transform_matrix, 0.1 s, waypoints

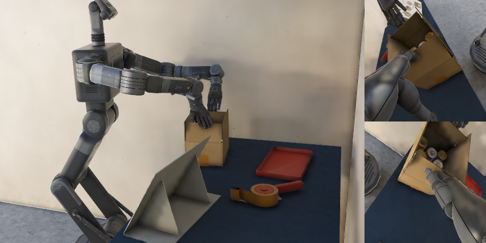R 466 -172 969, -8 -28 -96, 26 92 -29, 28, tips 56 104 74, 27 143 97, 3 151 104, -18 145 97, -40 123 85. L 517 240 943, 1 0 -100, 8 100 0, 96, tips 15 36 106, 21 -129 107, 3 -130 108, -13 -131 104, -31 -125 83. Base. Camera 678 -1995 1592, -14 94 -30, 99 13 -4
right matrix: -0.961 0.265 -0.077 0.466 0.276 0.920 -0.280 -0.172 -0.003 -0.290 -0.957 0.969; gripper: 0.028; thumb: 0.056 0.104 0.074; index: 0.027 0.143 0.097; middle: 0.003 0.151 0.104; ring: -0.018 0.145 0.097; little: -0.040 0.123 0.085
left matrix: -0.997 0.078 0.007 0.517 0.078 0.997 -0.004 0.240 -0.008 -0.003 -1.000 0.943; gripper: 0.096; thumb: 0.015 0.036 0.106; index: 0.021 -0.129 0.107; middle: 0.003 -0.130 0.108; ring: -0.013 -0.131 0.104; little: -0.031 -0.125 0.083
base: 0.000 0.000 0.000

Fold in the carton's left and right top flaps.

right matrix: -0.960 0.268 -0.080 0.468 0.280 0.919 -0.276 -0.149 0.000 -0.288 -0.958 0.957; gripper: 0.030; thumb: 0.055 0.103 0.075; index: 0.027 0.143 0.098; middle: 0.004 0.152 0.103; ring: -0.017 0.145 0.098; little: -0.040 0.122 0.086
left matrix: -0.998 0.070 -0.001 0.516 0.070 0.998 -0.001 0.218 0.001 -0.001 -1.000 0.932; thumb: 0.014 0.036 0.107; middle: 0.004 -0.130 0.109; little: -0.031 -0.125 0.084
